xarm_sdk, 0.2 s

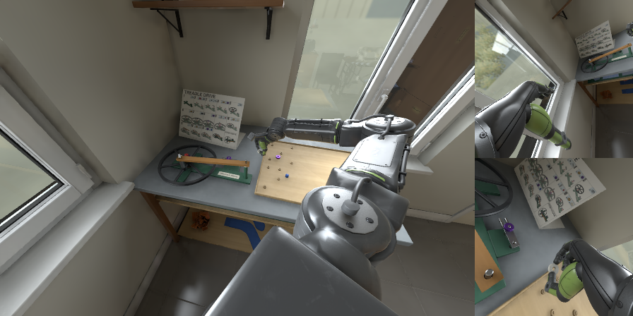R 399 -588 109, -1 -3 -100, 86 -50 1, 9, tips 18 30 107, 18 63 108, 6 44 64, -10 42 57, -22 41 52. L 205 270 500, 24 -11 -97, -87 43 -26, 96, tips 15 12 123, 21 -106 124, 4 -106 125, -13 -107 122, -28 -104 102. Base. Head -48 42. Camera 75 -63 615, 50 -55 -67, -74 -67 0
right.set_servo_cartesian([398.9, -588.5, 109.1, 179.6, 1.7, 59.8])
right.set_gripper_position(79)
right.move_thumb(17.7, 29.6, 106.8)
right.move_index(17.8, 62.7, 107.6)
right.move_middle(6.2, 44.3, 64.4)
right.move_ring(-10.3, 42.2, 57.1)
right.move_little(-21.9, 41.5, 51.8)
left.set_servo_cartesian([205.0, 270.1, 499.6, -165.0, 0.5, -116.3])
left.set_gripper_position(850)
left.move_thumb(15.1, 12.0, 123.1)
left.move_index(21.1, -105.7, 124.2)
left.move_middle(4.0, -106.2, 125.3)
left.move_ring(-12.6, -106.9, 121.5)
left.move_little(-28.2, -104.4, 102.2)
base.move(0.0, 0.0, 0.0)
head.move(-47.9, 42.0)

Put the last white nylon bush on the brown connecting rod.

right.set_servo_cartesian([394.9, -544.8, 127.1, 180.0, 1.2, 68.9])
right.set_gripper_position(0)
right.move_thumb(17.9, 31.5, 105.0)
right.move_index(18.8, 58.8, 106.6)
right.move_middle(6.1, 44.6, 65.0)
right.move_ring(-10.0, 41.6, 57.4)
right.move_little(-21.5, 41.5, 51.6)
left.set_servo_cartesian([205.0, 270.1, 499.7, -165.0, 0.6, -116.3])
